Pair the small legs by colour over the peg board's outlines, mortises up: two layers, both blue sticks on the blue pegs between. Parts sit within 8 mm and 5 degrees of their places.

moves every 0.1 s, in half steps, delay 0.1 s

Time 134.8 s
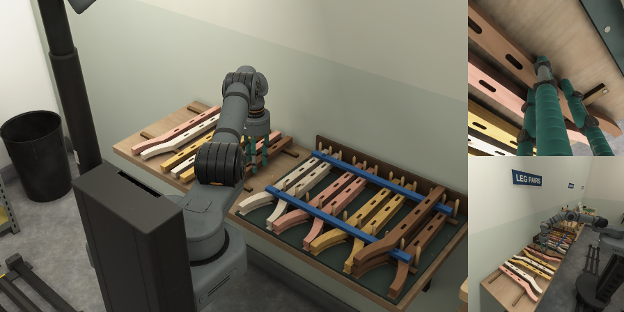C535 R504782635499600500576501435044e495683583

hold
hold
R500478500
R503452499499502497500
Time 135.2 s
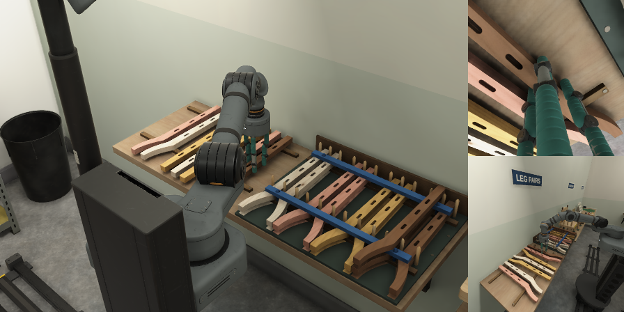C535 R504782635499600500576500435044e495681583

R508420493
R518404480
R546414457
R570440433
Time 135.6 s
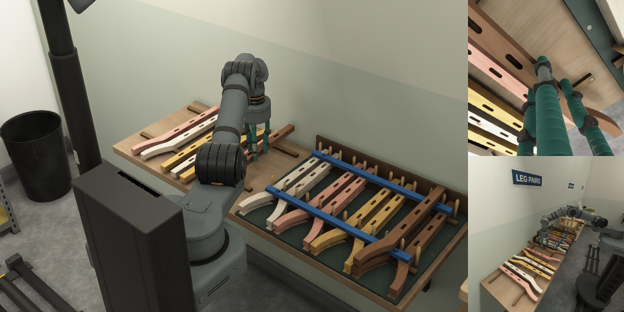C535 R507764633501600501575500434043e497667577

R586468421
R590488417
R590498414
R590500414
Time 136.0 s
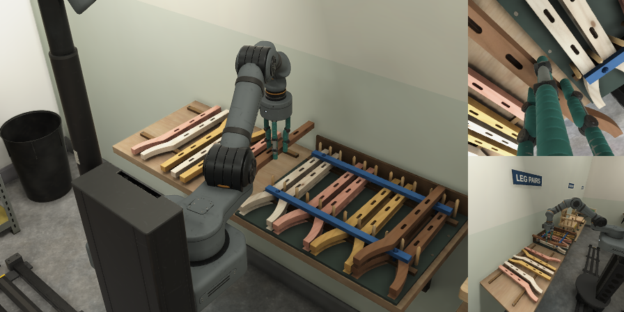C535 R526758615501600501575500434043e510655565

R591498415
R590498417499500502500
R590498417
R590500417
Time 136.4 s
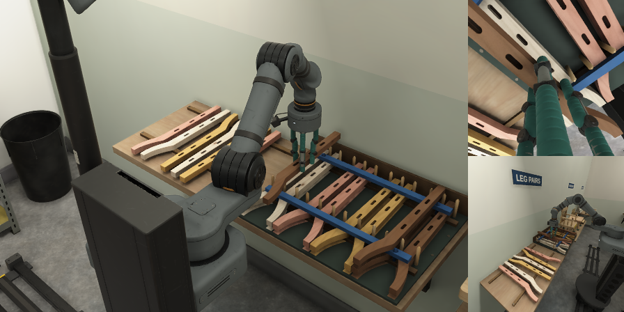C535 R545758597500600500575500434043e523651553

R590500414
R590498417
R590498417
R590498417
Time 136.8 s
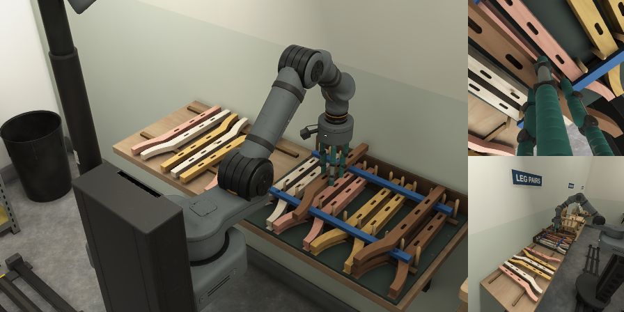C535 R565758579500600500575500434043e536650542

R590500417
R590500417
R590498417
R590498417
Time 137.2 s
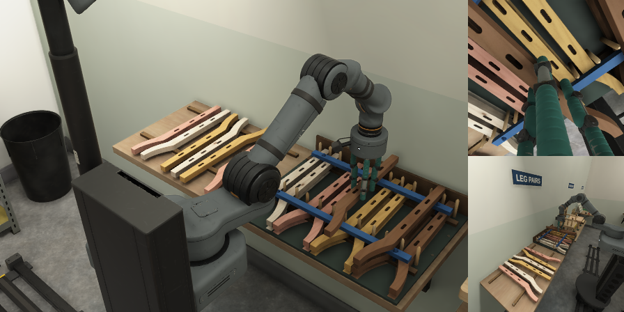C535 R585758560500600500575500434043e548652530

R592498418
R590500417
R588502421
R584506425
